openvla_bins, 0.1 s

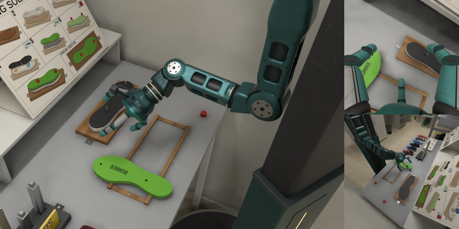R -172 15 1118, -69 40 60, 36 -54 77, 124, tips 0 -70 153, 61 35 153, -61 35 153. Base. Camera 934, 8 -70 -71

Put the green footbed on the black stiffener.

127 135 125 128 131 114 214 128 128 128 128 128 128 128 128 128 128 128 128
